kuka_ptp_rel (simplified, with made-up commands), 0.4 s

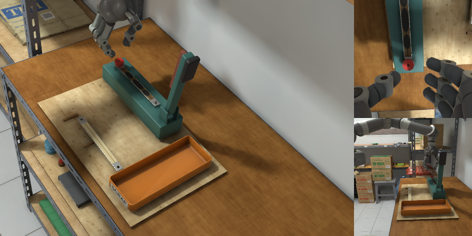R joints -29 72 -72 87 44 88 138, 665 -135 173, -1 0 -100, -81 59 1, 41, tips 0 -34 176, 30 31 178, 0 31 178, -30 31 178. Torso joints 873. Base. Camera -392 -663 1086, 67 19 -72, 38 -92 11

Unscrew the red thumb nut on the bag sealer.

PTP_REL {A1 0.80, A2 1.13, A3 0.81, A4 -1.18, A5 1.31, A6 -0.66, A7 0.42}
GRIP(41.6)
